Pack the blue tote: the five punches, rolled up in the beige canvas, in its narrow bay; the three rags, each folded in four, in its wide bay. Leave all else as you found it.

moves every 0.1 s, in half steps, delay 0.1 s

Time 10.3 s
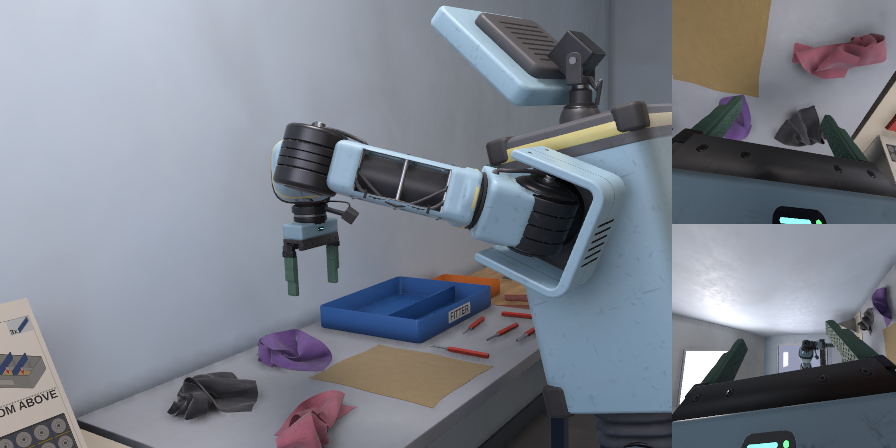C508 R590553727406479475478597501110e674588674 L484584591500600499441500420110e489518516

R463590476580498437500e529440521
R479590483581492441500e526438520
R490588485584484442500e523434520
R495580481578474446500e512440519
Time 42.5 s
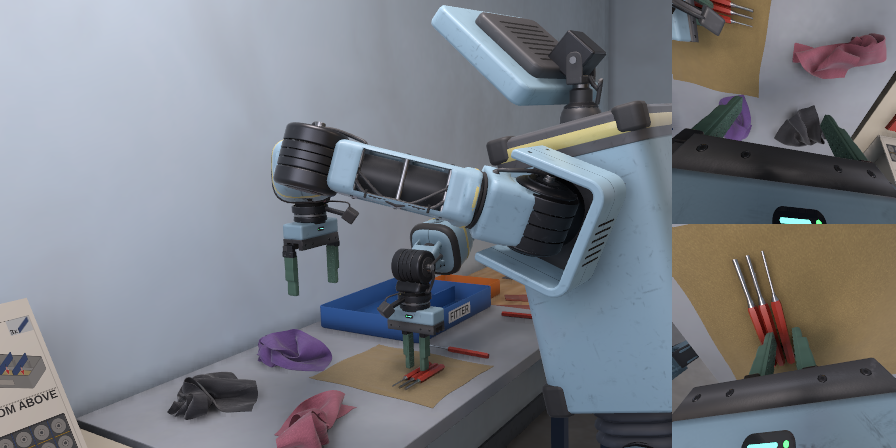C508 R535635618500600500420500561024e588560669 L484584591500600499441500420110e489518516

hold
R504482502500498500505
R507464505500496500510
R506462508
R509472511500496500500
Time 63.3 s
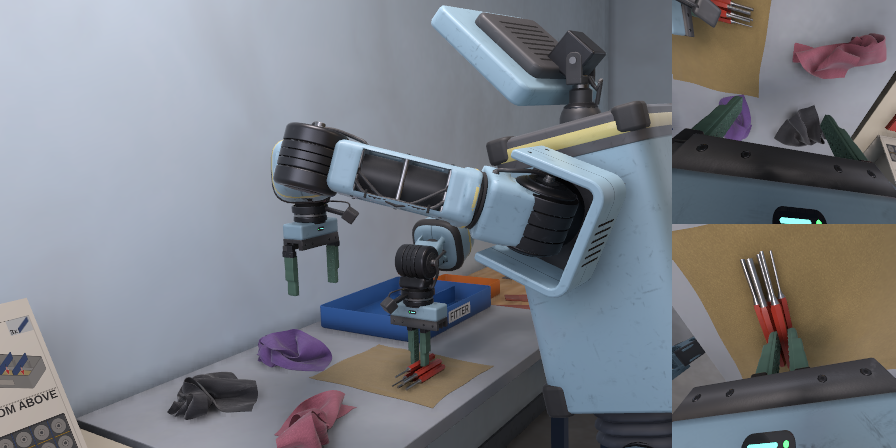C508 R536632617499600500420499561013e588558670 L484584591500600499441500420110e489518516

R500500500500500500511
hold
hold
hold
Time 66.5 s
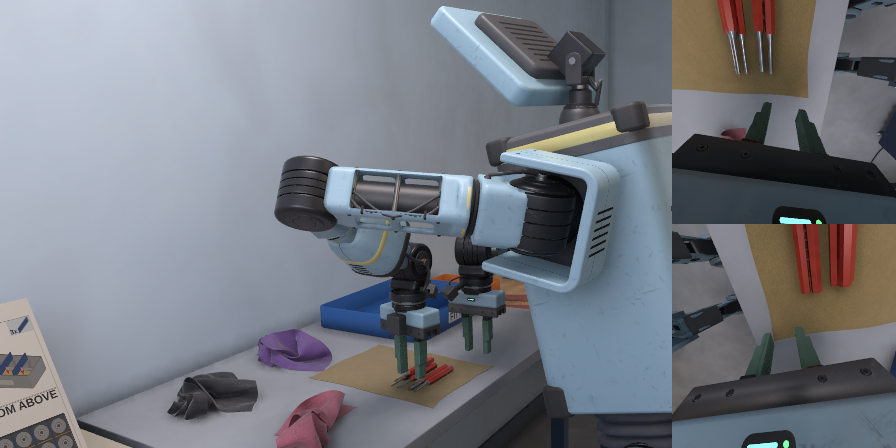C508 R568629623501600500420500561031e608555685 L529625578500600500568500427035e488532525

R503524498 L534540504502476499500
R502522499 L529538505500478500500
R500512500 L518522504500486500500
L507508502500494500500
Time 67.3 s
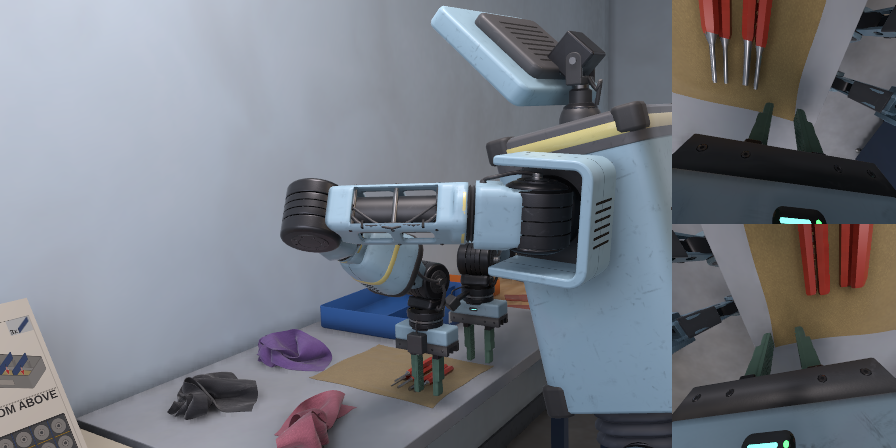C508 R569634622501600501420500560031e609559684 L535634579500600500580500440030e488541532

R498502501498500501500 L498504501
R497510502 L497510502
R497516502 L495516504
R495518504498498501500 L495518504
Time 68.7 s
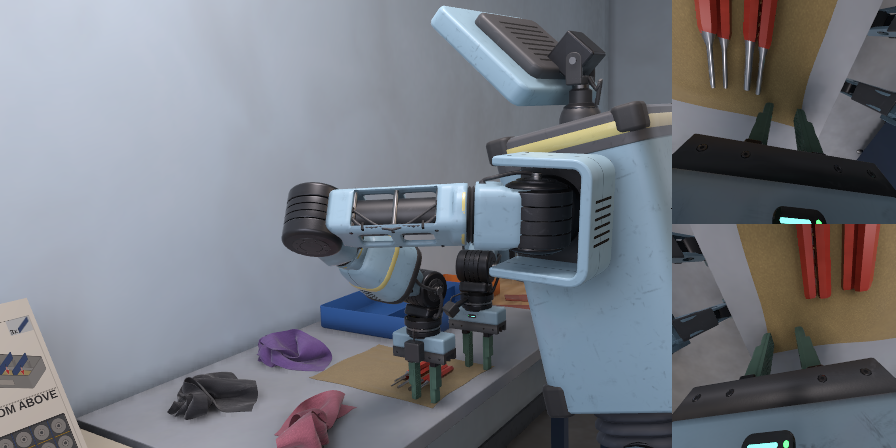C508 R568638623500600499420500560031e610561684 L534638580500600500580500440030e489543533

R500504500500500500497 L500504500
R500504500500500500509
hold
hold
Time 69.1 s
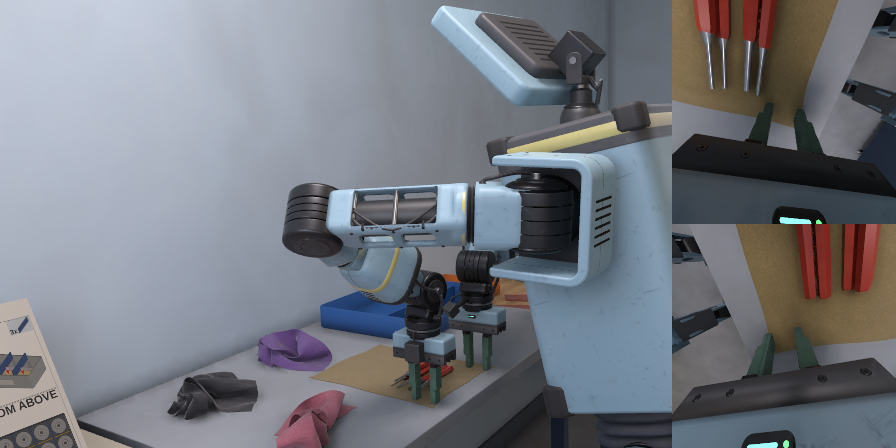C508 R568638623500600499420500560030e610561684 L534638580500600500580500440030e489543533

hold
hold
R498504501500500500493 L498502501500502500493
R495504504 L495502504
R492502506500500500492 L492502506500500500492
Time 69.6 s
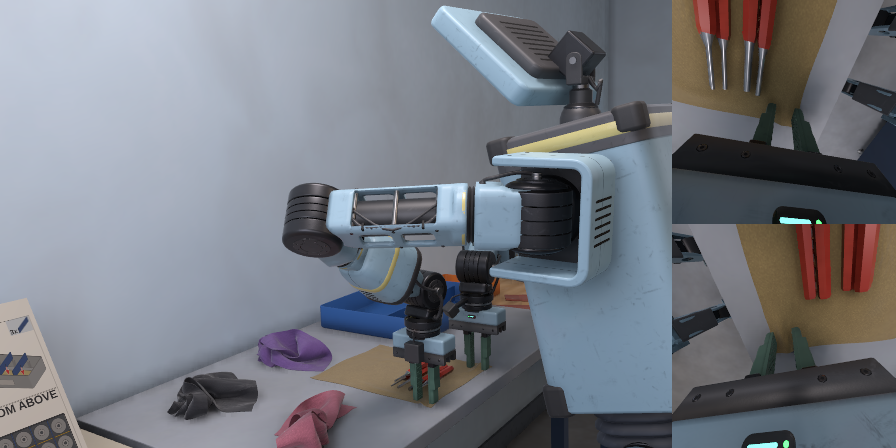C508 R568638623500600499420500560023e609561684 L534638580500600500579500439023e489543533

R491502507 L489502506
R492502506500500500494 L491502505500500500493
R494502505 L492504503
R495502504500500500495 L495504504500500500495
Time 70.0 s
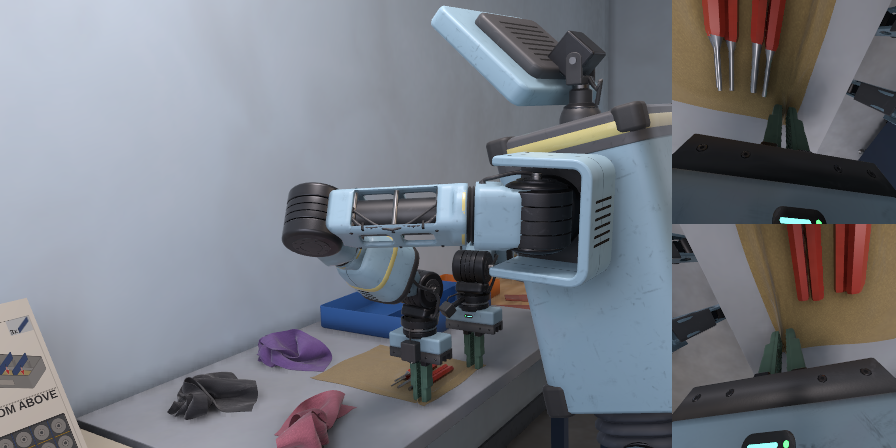C508 R566638624500600499420500560008e609561684 L532638581500600500579500439008e489543533

L495502504
R500504503
hold
hold
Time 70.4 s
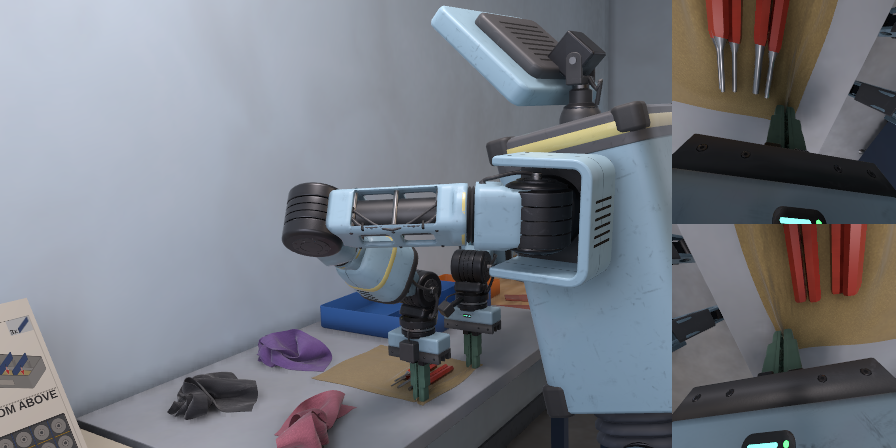C508 R565638625499600499420500559002e609561684 L532638581500600500579500439002e489543533

hold
hold
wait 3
R497496505500502497500 L496494501499498498500
R495488509499502496500 L492486503498498497500
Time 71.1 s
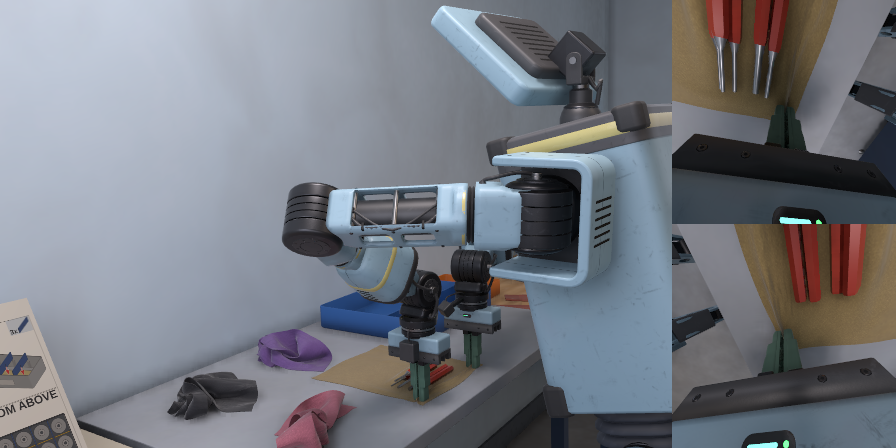C508 R565638625499600499420500559002e609561684 L532638581500600500579500439002e489543533

R490482510499502496500 L489482506496500498500
R490482510499500496500 L489482506496500498500
R490484510498500494500 L489482506498500497500
R490486510498502494500 L489484506496498495500
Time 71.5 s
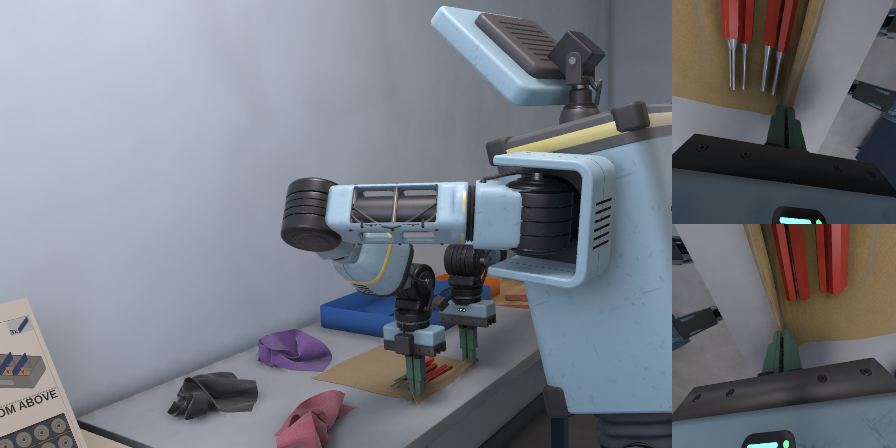C508 R564635626502600498420503560002e609558684 L530635582502600498580497440002e489540532

R490488510498502494500 L488486507495498494500
R489488509495500494500 L486488508495500494500
R487488510494500492500 L486488508492502493500
R487488513495500491500 L486490508492500493500
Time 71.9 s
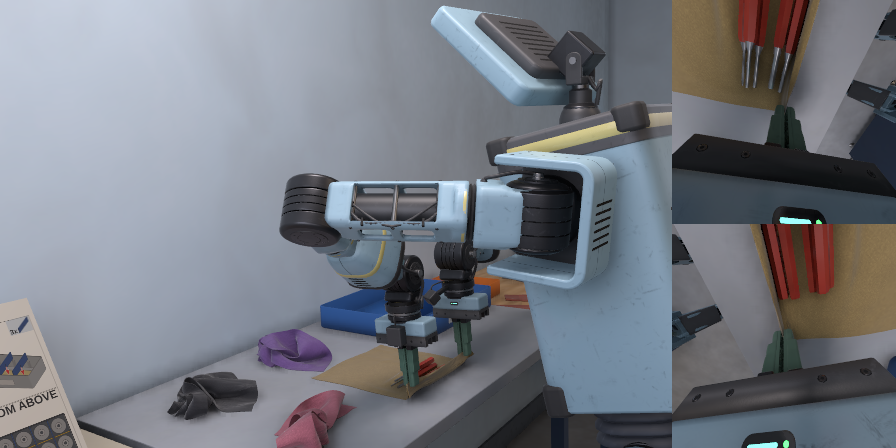C508 R561632628507600495421508561002e608557685 L528631584507600495580492440002e488539531

R487490513495500491500 L486490508494500492500
R486490511494500492500 L485490510494500492500
R486492511494500492500 L483492511494500492500
R486492511495500491500 L483494511492500493500
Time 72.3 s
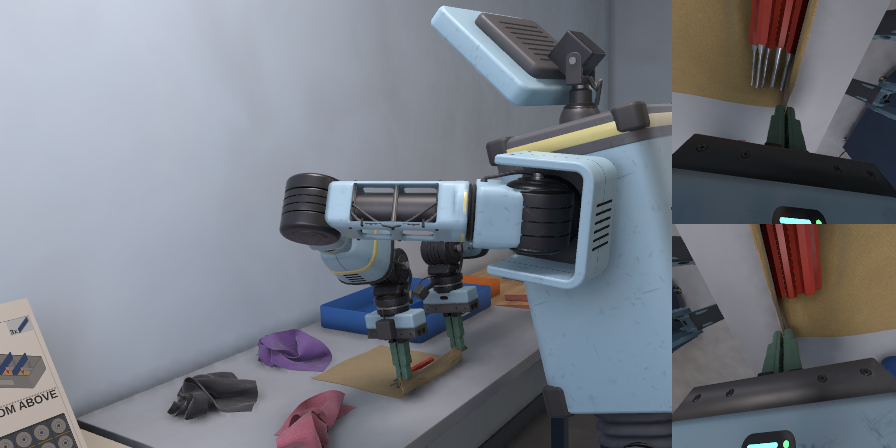C508 R558629631512599491422516560002e608556684 L525629586512599491579484441002e488538531

R491496507 L489496506
hold
hold
L500500500500500500500
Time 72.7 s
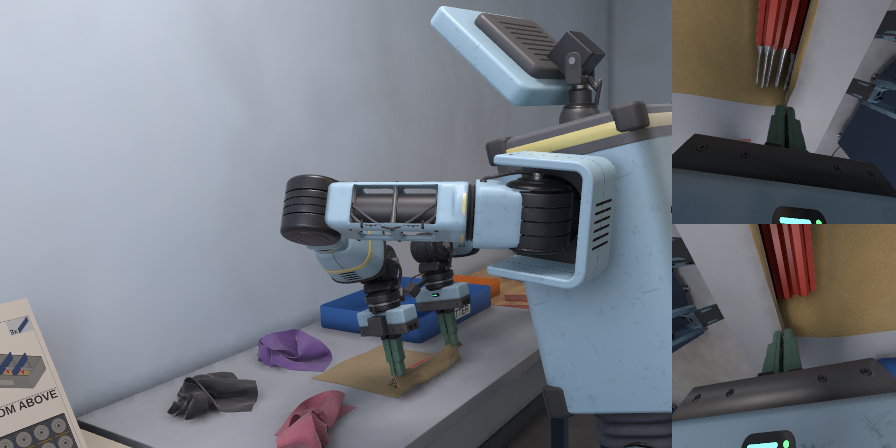C508 R556628632516598488422520560002e606555684 L523628588516598487579480442002e489539532

hold
hold
hold
hold
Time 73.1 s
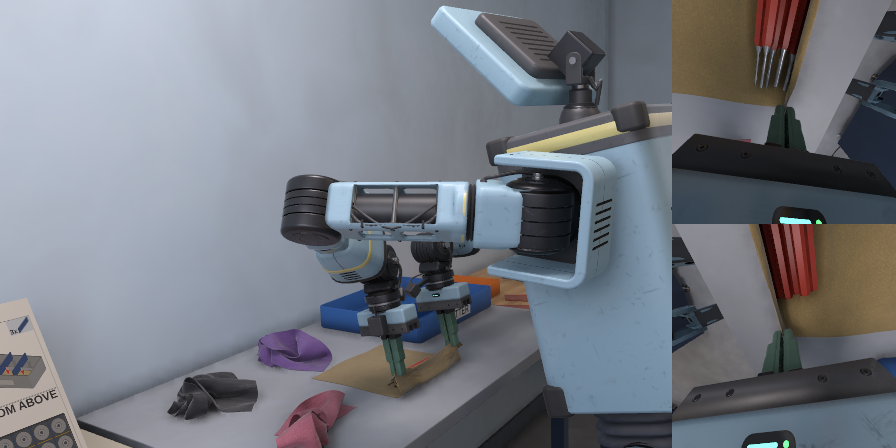C508 R556628632516598488422520560002e606555684 L523628588516598488579480442002e489539532

hold
R492500506494498492500 L491500505495500494500
R484498512489498486500 L483498511490500487500
R483498514488500484500 L481498515489500483500
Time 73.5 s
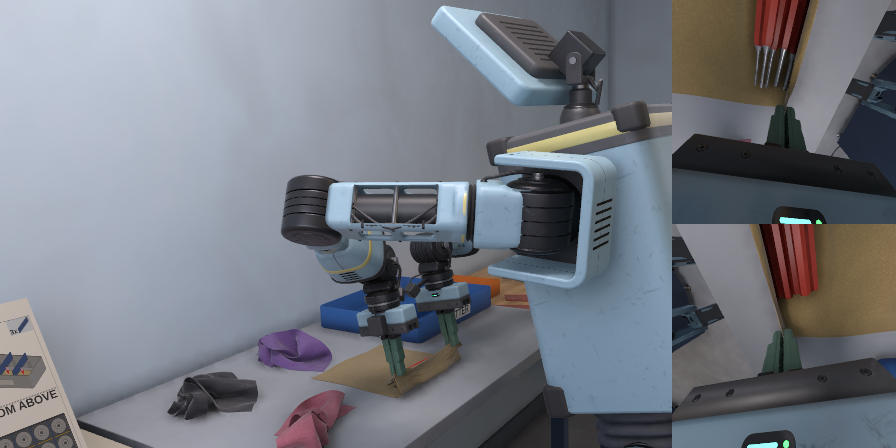C508 R555628633518597487422522559002e606556683 L522628588517598486578478442002e489540532

R483498514488500484500 L483498514489502483500e506512521
R484498512488500484500 L484498512488502484500
R483498511488500484500 L484498512488500484500
R484498512489500483500 L483500511488500484500
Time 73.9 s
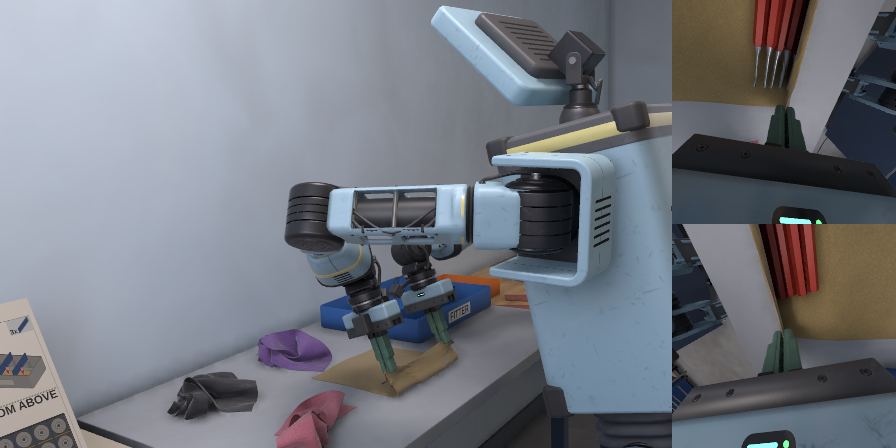C508 R552627635529593477426537556002e602557681 L518627591529593478574464444002e490542536

R486498511490498485500 L483498511488500484500
R486500511489498486500 L486498511488500484500
R487502510488500484500 L487502510489500486500
R487504510489500483500 L487504510489500486500
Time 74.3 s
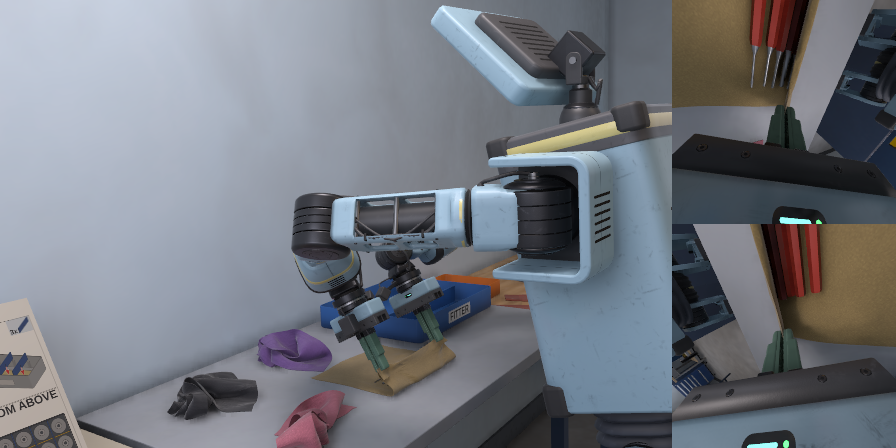C508 R548627638540586470431550552002e597560677 L515627594541586470569450448002e492547541

R487506510489500483500 L487506510488502484500
R487508510489500483500 L486510508488502484500
R487510510490500485500 L486512508488500484500
R489512509489500486500 L488512507488500484500
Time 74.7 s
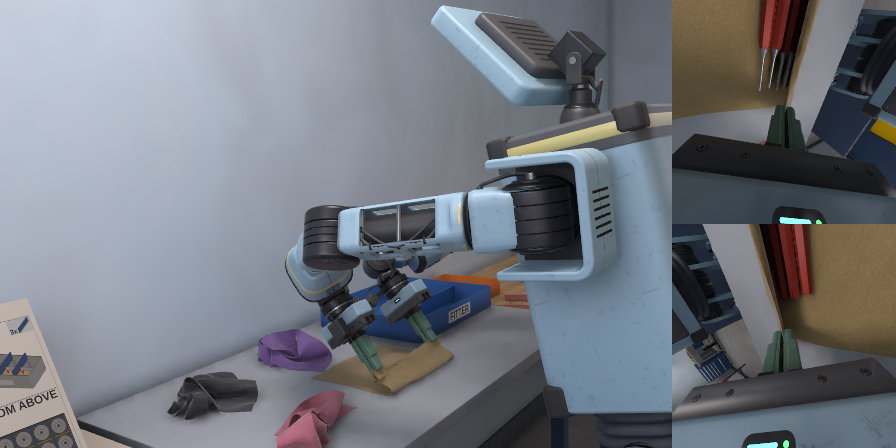C508 R545628640550578462438563547002e591563670 L512628596550578462562437453002e495554548

R491512507489500486500 L489512506489500486500
R494506505494498489500 L494508505494500492500
R498502501499498496500
hold
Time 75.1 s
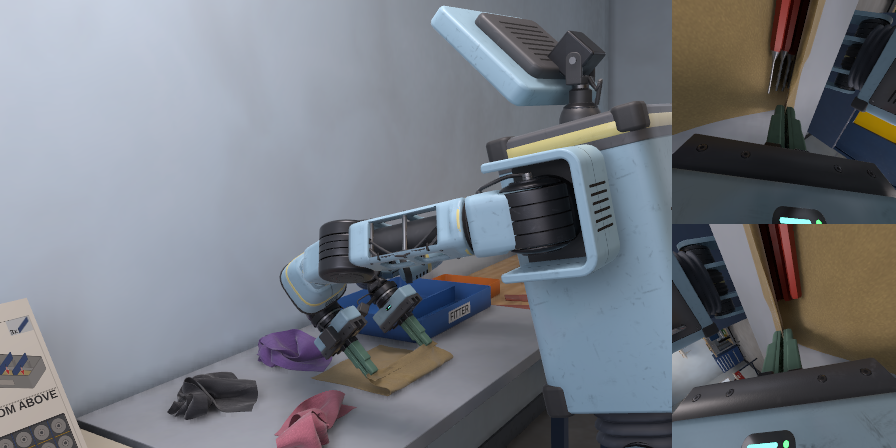C508 R543630642557569456444572541002e584567662 L510630598558570457555428458002e501560555

hold
hold
hold
hold
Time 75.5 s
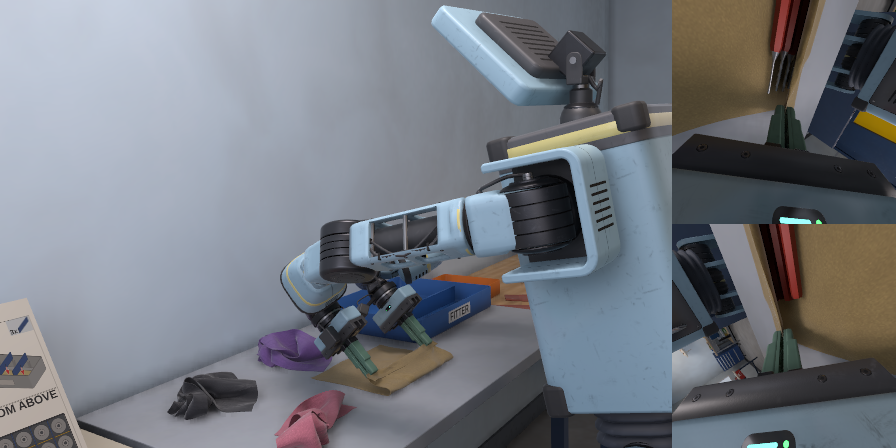C508 R543630641558569457444572542002e584567662 L510630598557570457555428458002e501560555

hold
hold
hold
hold
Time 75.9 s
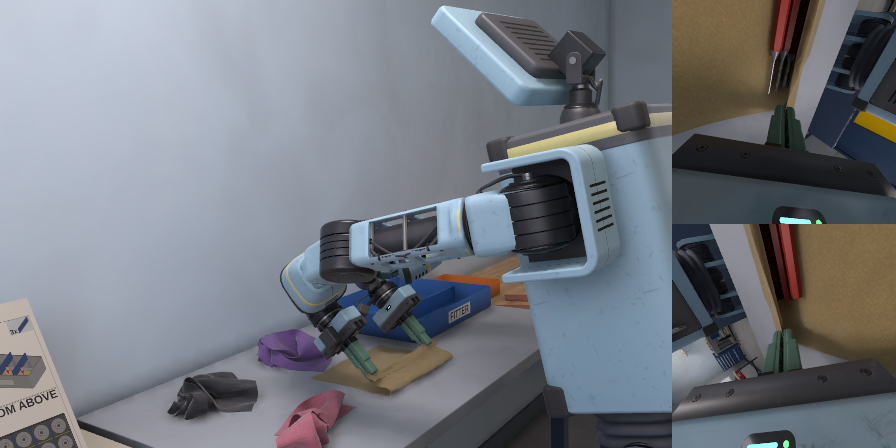C508 R543630641558569457444572542002e584567662 L510630598557570457556429458002e501560555

hold
hold
R491500507507500509500 L491498505505500509500
R481502512512500519500 L481498512512500519500
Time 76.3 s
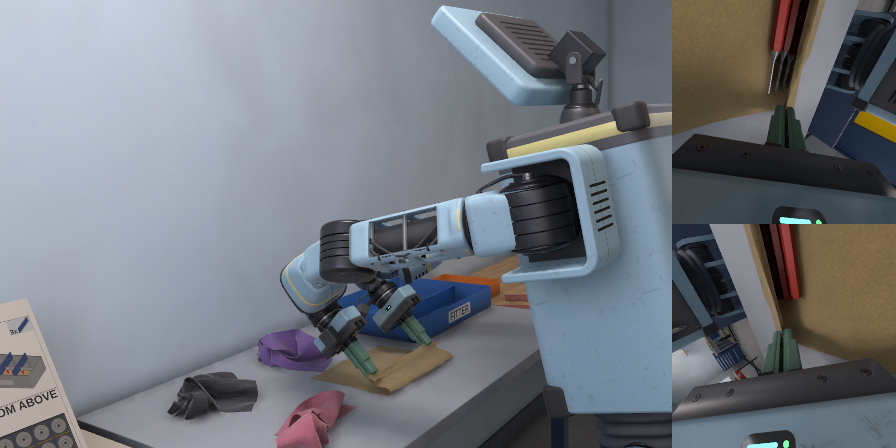C508 R543630641558569457444572542002e584567662 L510630598557570457556429458002e501560555

R478500515515500522500 L478498515515500522500
R480502513517500522500 L481502512515500522500
R481502512517500522500 L481502512516500520500
R484504512516500520500 L481502512516500520500
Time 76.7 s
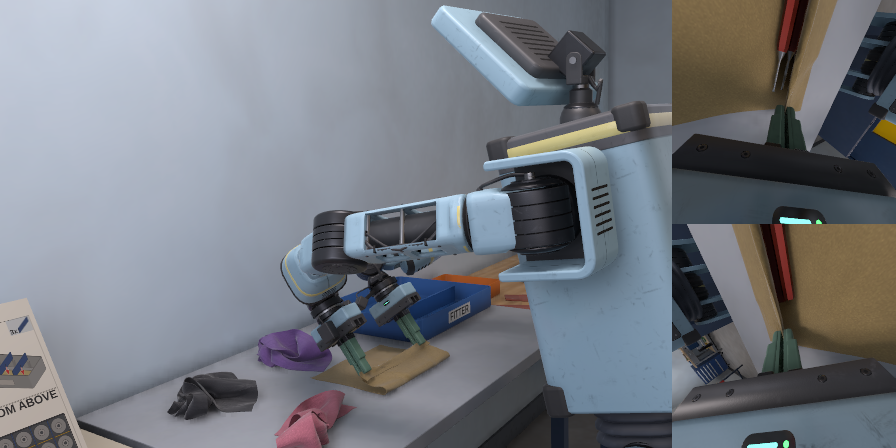C508 R539630644546582465435558549002e587563667 L506630600546581465565442451002e498555552

R484506512515502522500 L483504511516500520500
R484506512515500522500 L485506510515500522500
R486508511517500522500 L486508511516500523500
R487510510517500522500e515482519 L486508511517500522500e490474485
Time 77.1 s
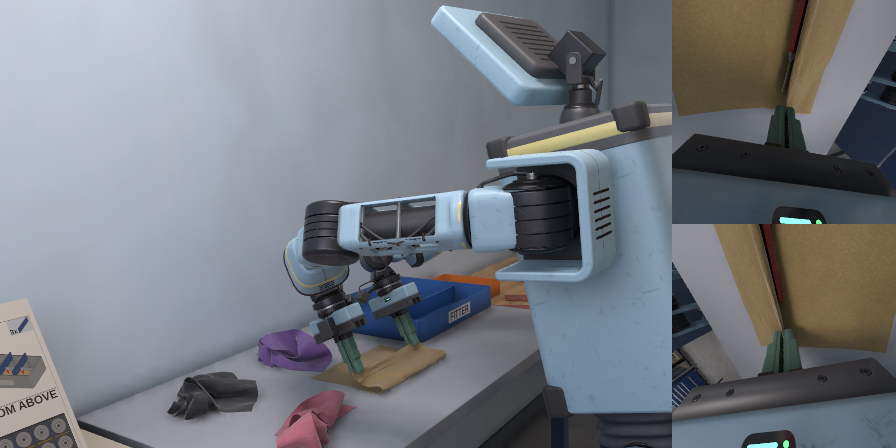C508 R536632647532591475427541555002e591560672 L503631603533591475573459445002e495550547

R489510509516500520500 L489510509516500520500
R491510507516500520500 L491510507516500520500
R494512505513500520500 L492512503515500519500
R495512504512500519500 L495510504512500516500
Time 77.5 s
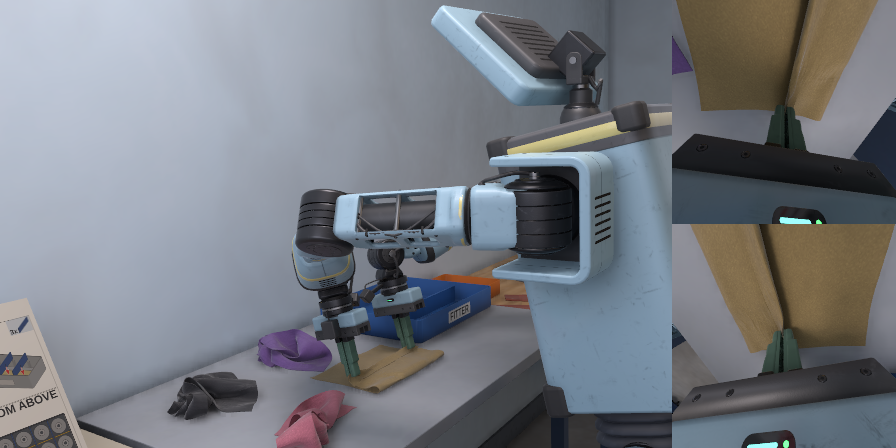C508 R533634649517598487422522559002e594557675 L500634605517598486578478441002e493546544

R498512501512500516500 L498512501512500516500
R498512501511500514500 L498512501511500514500
L500508500507500509500
R501504502502500503500
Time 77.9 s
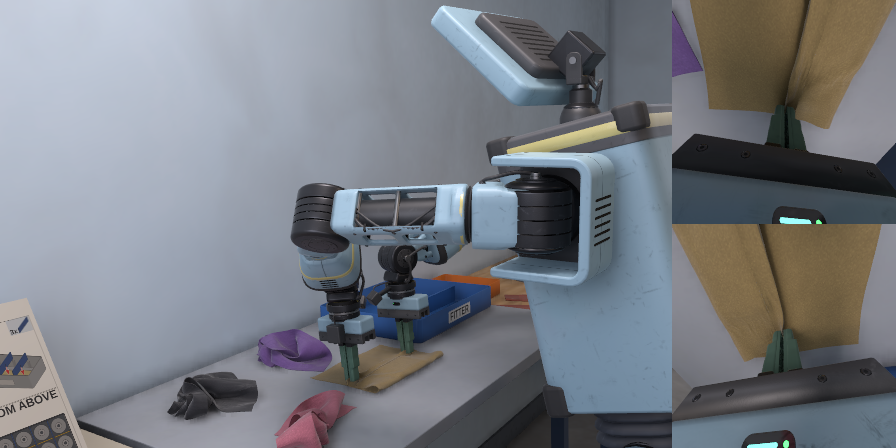C508 R532636649505600496420506560002e597556678 L499636605506600496580493440002e492543541

hold
hold
hold
R501502502503500500500 L499502498501500502500
R501504502504500502500 L496502498502500506500
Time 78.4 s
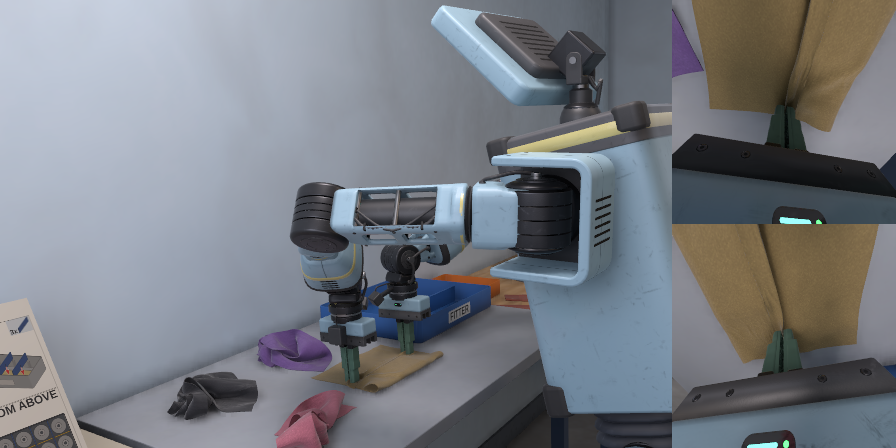C508 R532636649503600497420504560002e598556678 L500636605504600497580495440002e492543541

R501504502505500503500 L496502498503500508500
R503504500 L498502497504500505500
R504504499503500500500 L499502496502500503500
R506504501 L499500496
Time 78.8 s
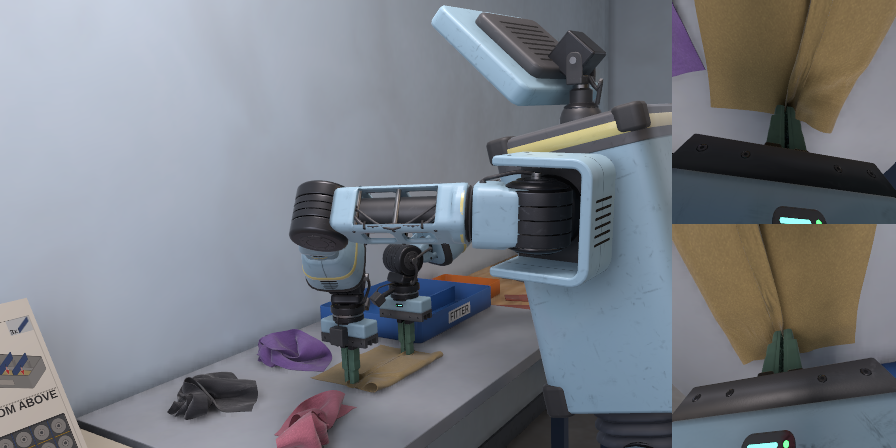C508 R532637649501600500420501560002e598556678 L499637605501600500580499440002e491542540

R507504499 L501500494
R510504497500500500500 L502500493
R512504496 L505502491
R512504496 L507502489
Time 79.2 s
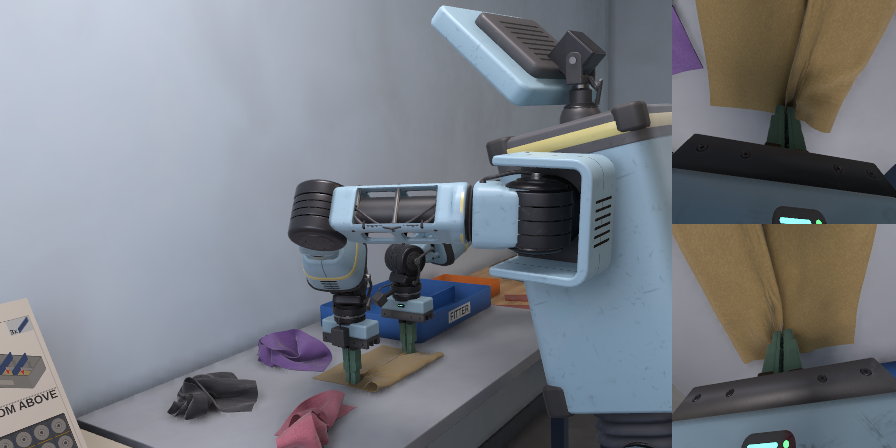C508 R533637648500600500420500560002e599556679 L500637604500600500580500440002e491542539

R512504493 L507502489
R514504492 L510500490
R515504493 L513500487
R517504492 L511500489
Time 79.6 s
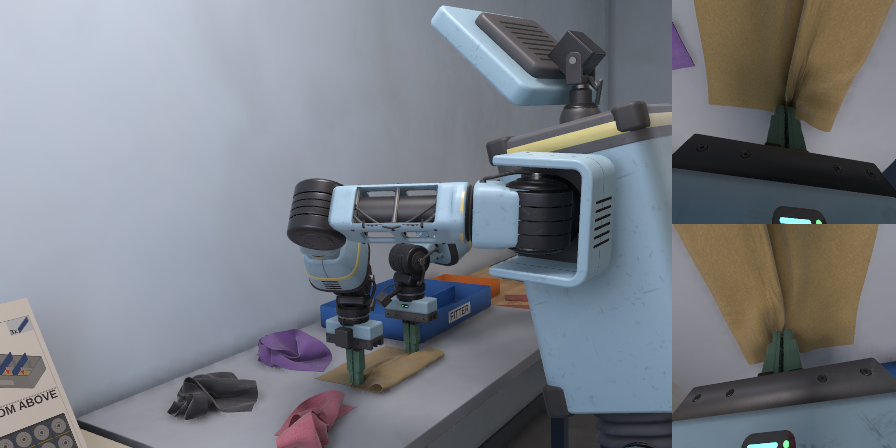C508 R535637647500600500420500560002e600556680 L502637603500600500580500440002e491541538

L507502492
hold
hold
hold
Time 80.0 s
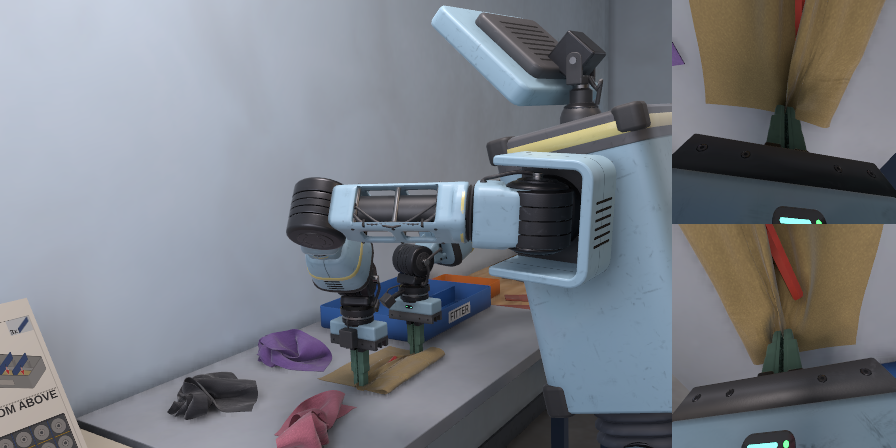C508 R537637645500600500420500560002e600556680 L504637601500600500580500440002e490541538

R504496502 L500494497
R504490502 L500488497
R503488500 L502486499
R504486499 L503486498
